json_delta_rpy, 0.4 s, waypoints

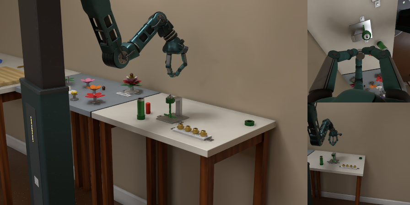R 484 41 203, 0 0 -100, -85 53 0, 15, tips 0 -12 150, 16 9 151, -15 9 151. Base. Camera -654 -1651 663, 50 82 -28, 85 -52 -1

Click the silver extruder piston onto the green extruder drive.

{"arm": {"position": {"x": -34.8, "y": -18.5, "z": -46.0}, "rotation": {"roll": 0.1, "pitch": 0.0, "yaw": 4.2}, "grip": 0.32, "thumb": {"thumb_x": 0.0, "thumb_y": 37.0, "thumb_z": -30.0}, "index": {"index_x": -46.5, "index_y": -25.7, "index_z": -52.5}, "middle": {"middle_x": 46.8, "middle_y": -25.9, "middle_z": -52.4}}, "base": {"forward": 0.1, "left": 0.0, "turn_left": 0.0}}
